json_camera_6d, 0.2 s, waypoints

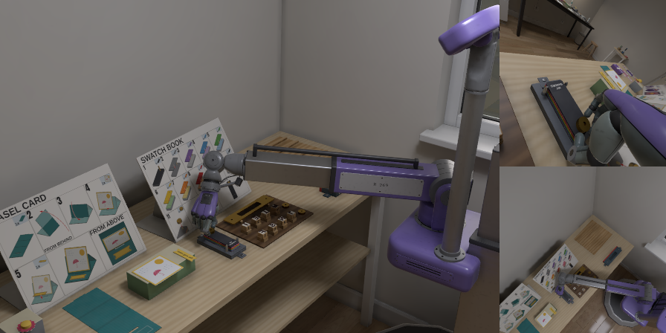R -128 215 2043, 0 90 44, -25 43 -87, 15, tips 17 24 104, 17 71 105, 7 36 86, -9 31 78, -18 32 70. Base. Camera 1135, 0 -90 -45
{"arm": {"position": [-0.128, 0.215, 2.043], "rotation": [0.967, 0.111, -0.228, -0.254, 0.426, -0.868], "gripper": 0.015, "thumb": [0.017, 0.024, 0.104], "index": [0.017, 0.071, 0.105], "middle": [0.007, 0.036, 0.086], "ring": [-0.009, 0.031, 0.078], "little": [-0.018, 0.032, 0.070]}, "base": [0.000, 0.000, 0.000]}

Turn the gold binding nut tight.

{"arm": {"position": [-0.128, 0.215, 2.043], "rotation": [0.967, 0.111, -0.229, -0.254, 0.426, -0.868], "gripper": 0.006, "thumb": [0.017, 0.030, 0.104], "index": [0.018, 0.063, 0.105], "middle": [0.006, 0.036, 0.086], "ring": [-0.009, 0.031, 0.078], "little": [-0.018, 0.033, 0.070]}, "base": [0.000, -0.001, 0.000]}
